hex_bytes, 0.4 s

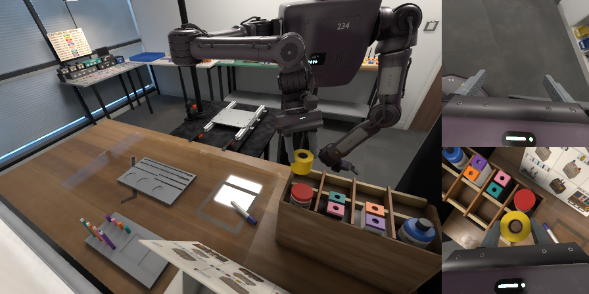R 191 378 435, 9 88 -46, -99 1 -17, 54. L 622 853 833, 68 72 14, 54 -36 -77, 110. Base. Camera 1576, -6 60 80, 100 10 0

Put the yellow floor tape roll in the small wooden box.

79C6D28CF8468596EA9A3800800800800800800000800800800
